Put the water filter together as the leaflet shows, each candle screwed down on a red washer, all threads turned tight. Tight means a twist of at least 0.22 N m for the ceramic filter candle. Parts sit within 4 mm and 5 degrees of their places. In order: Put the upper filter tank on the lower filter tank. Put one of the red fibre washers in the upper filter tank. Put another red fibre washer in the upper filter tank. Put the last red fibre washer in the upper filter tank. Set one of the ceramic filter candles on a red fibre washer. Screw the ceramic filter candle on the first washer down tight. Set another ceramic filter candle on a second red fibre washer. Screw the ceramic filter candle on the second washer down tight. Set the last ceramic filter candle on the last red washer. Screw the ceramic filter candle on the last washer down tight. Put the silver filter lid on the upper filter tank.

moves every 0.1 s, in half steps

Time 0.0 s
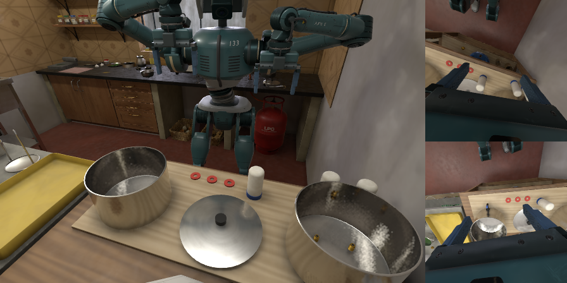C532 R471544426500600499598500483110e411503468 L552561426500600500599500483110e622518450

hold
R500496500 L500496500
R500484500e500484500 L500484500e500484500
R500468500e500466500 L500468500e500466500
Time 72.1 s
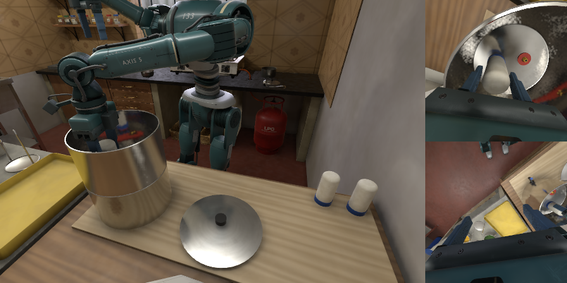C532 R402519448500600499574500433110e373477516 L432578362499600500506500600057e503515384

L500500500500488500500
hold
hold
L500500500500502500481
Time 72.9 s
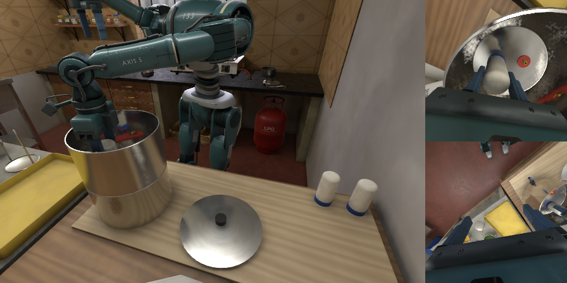C532 R402519448500600499574500433110e373477516 L432578362499600500501500600048e503515384

L500500500500538500500
L500500500500576500500e500498500
L500500500500602500500
L500500500500614500500
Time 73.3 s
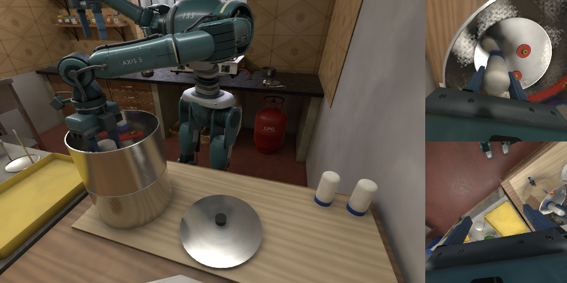C532 R402519448500600499574500433110e373477516 L432578362499600500548500588048e504516384

L500500500499618498500e501502502
L500500500499620498500
L500500500499620498500
L500500500499622498500e499500498
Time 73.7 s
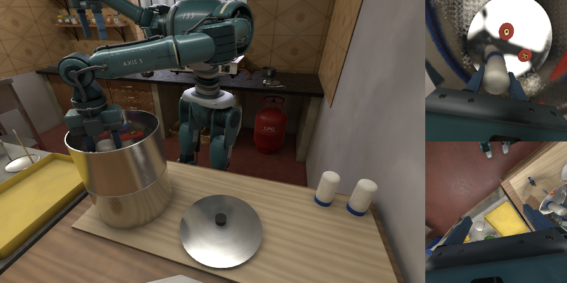C532 R402519448500600499574500433110e373477516 L432578362499600500598501518048e504517384

L500500500499620498500
L500500500499620498500
L500500500497620499500e499500498
L500500500497620499500
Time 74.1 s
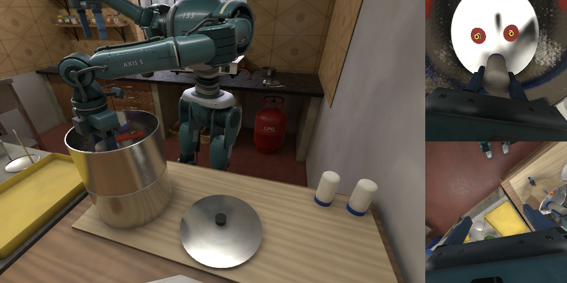C532 R402519448500600499574500433110e373477516 L432578362499600501576501435048e504517384

L500500500497620499500
L500500500497620499500e497500499
L500500500497620499500
L500500500497620499500e500498500
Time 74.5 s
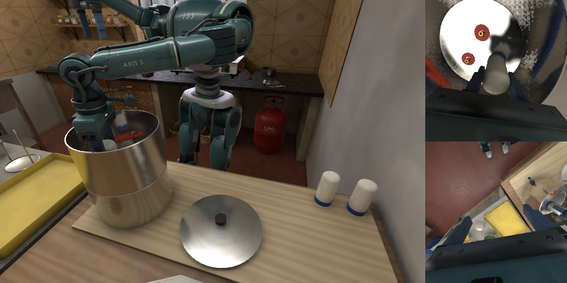C532 R402519448500600499574500433110e373477516 L432578362499600501496501400048e504517384

L500500500497620499500
L500500500497620499500
L500500500497620499500e500498500
L500500500496620500500
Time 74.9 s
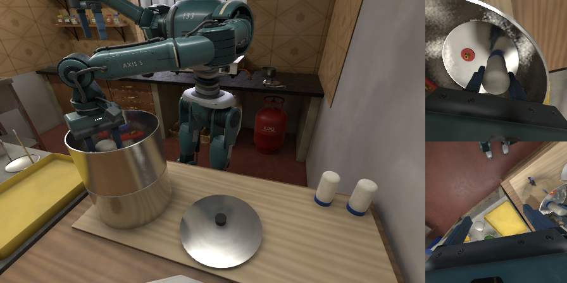C532 R402519448500600499574500433110e373477516 L432579362499600501420500440048e504518384

L500500500498620501500
L500500500498620501500e499498498
L500500500498620501500
L500500500498618501500
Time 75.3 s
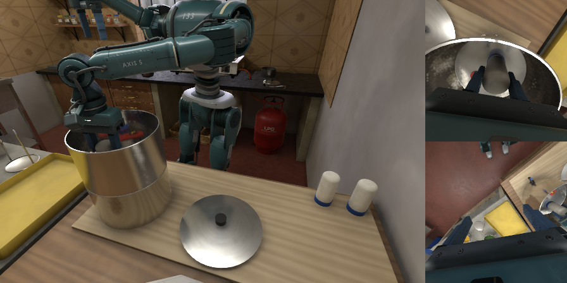C532 R402519448500600499574500433110e373477516 L432579362500600500403500525048e504518384

L500500500498608501500
L500500500500596500500e500496500
L500500500500572500500
L500500500500550500500
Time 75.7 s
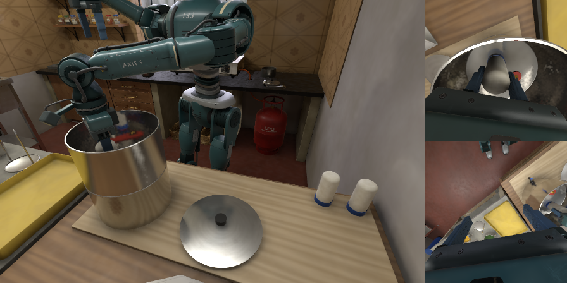C532 R402519448500600499574500433110e373477516 L432579362499600500442499581048e504518384

L500500500500530500500
L500500500500514500510
L500500500500504500509
hold
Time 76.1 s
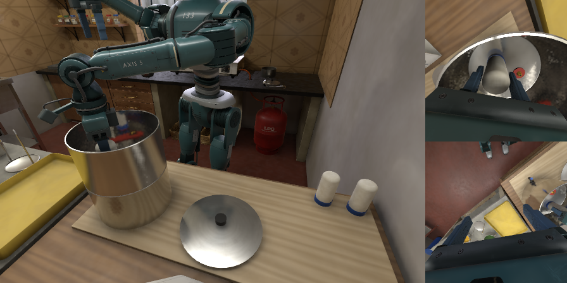C532 R402519448500600499574500433110e373477516 L432579362499600500454499589057e504518384

hold
L500500500500494500500
L500500500500466500500
L500500500500432500500
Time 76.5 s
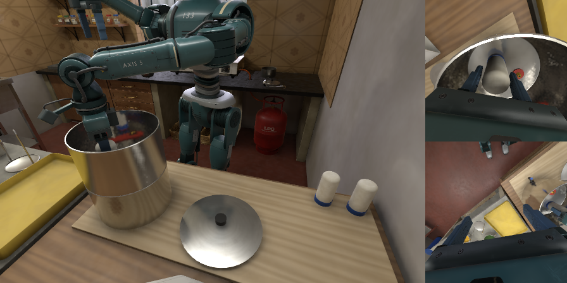C532 R402519448500600499574500433110e373477516 L432579362499600500445499584057e504518384

L500500500500408500500e500496500
L500500500500396500500
L500500500498392501500
L500500500498392501500e504498500
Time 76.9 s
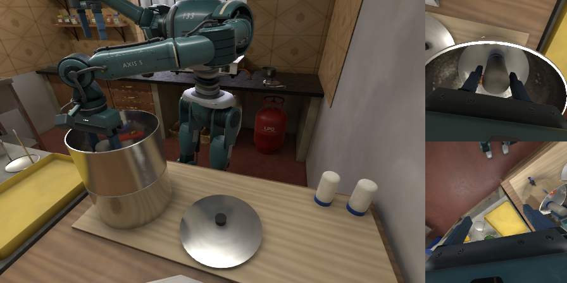C532 R402519448500600499574500433110e373477516 L432579362499600500403499525057e504518384

L500500500501390502500
L500500500501396502500
L500500500500414500500e500494500
L500500500500438500500
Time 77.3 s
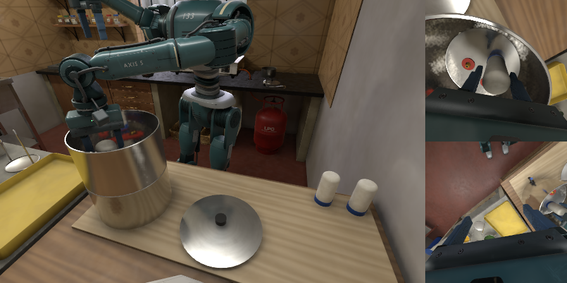C532 R402519448500600499574500433110e373477516 L432579362499600500412499453057e504518384

L500498500500466500500
hold
hold
L500500500500502500481
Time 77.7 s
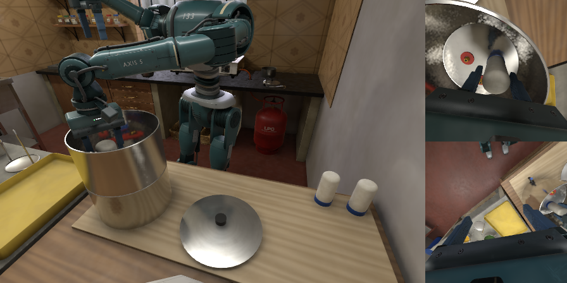C532 R402519448500600499574500433110e373477516 L432579362499600500420499440057e504517384

hold
hold
hold
L500502500500506500500
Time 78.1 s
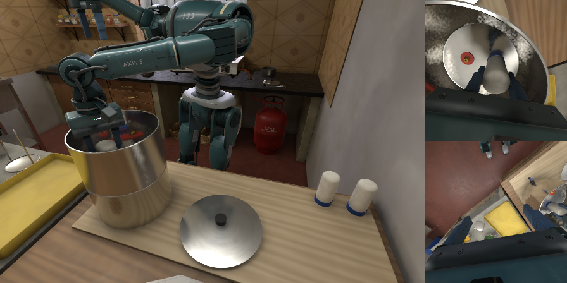C532 R402519448500600499574500433110e373477516 L432579362499600500420499441048e504517384

L500502500500536500500
L500502500500572500500
L500504500500598500500
L500504500499610498500e500498500
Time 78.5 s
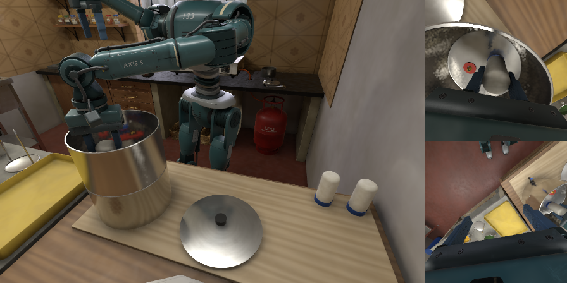C532 R402519448500600499574500433110e373477516 L432579362499600500401499484047e504518384

L500506500499614498500
L500506500499612498500
L500506500499600498500
L500506500499584498500e496496500
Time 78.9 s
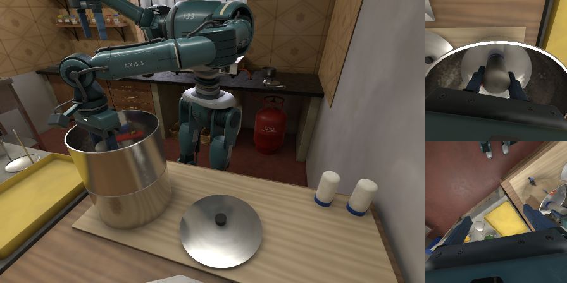C532 R402519448500600499574500433110e373477516 L432579362498600500420499559047e504519384

L500506500499558498500
L500506500499534498500
L500506500499518498500
L500506500499510498500
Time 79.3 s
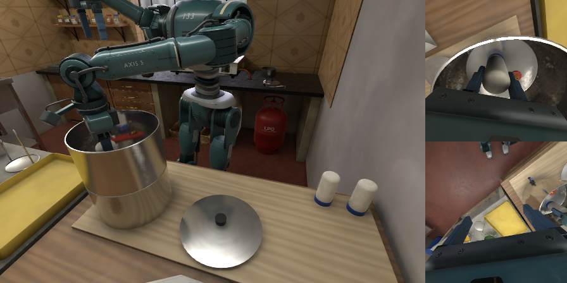C532 R402519448499600499574500433110e373477516 L432579362498600501441499580047e504518384

hold
hold
L500500500500500500500
hold
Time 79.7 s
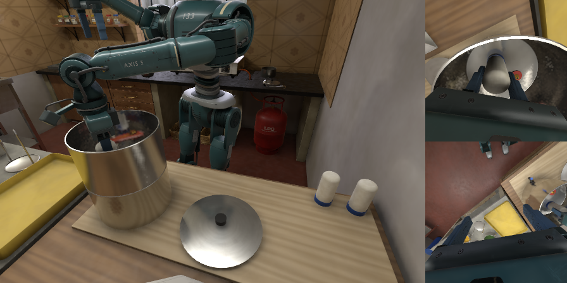C532 R402519448500600499574500433110e373477516 L432579362498600501442499581047e504518384

hold
hold
L500500500500500500510
hold
hold
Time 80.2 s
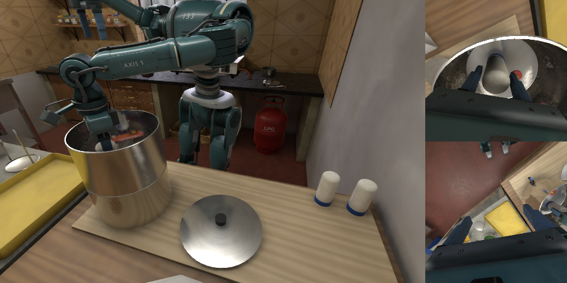C532 R402519448500600499574500433110e373477516 L432579362498600501442499581057e504518384

hold
hold
L499490498499502498500
L499476498
L500448500
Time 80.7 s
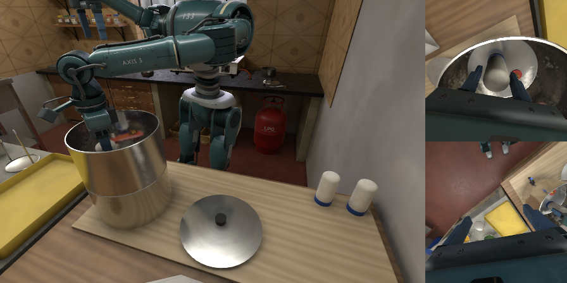C532 R402519448500600499574500433110e373477516 L432576362499600500442499582057e504517384

L505422502500498500500
L525416501500494500500
L550430502500488500500
L580450503500476500500e582476490
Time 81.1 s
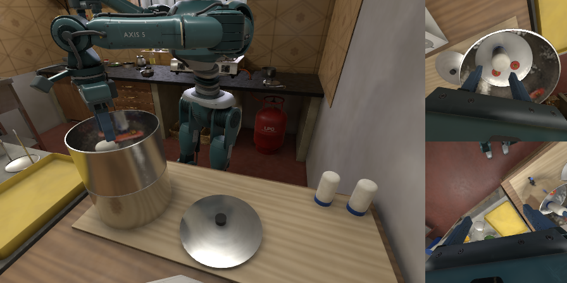C532 R402519448500600499574500433110e373477516 L438560362499600500439500579057e510510383

L605468504500464500500e604482493
L621488505502450499500e616494500
L628502506502438499500e621506509
L628514506502430499500e619512519
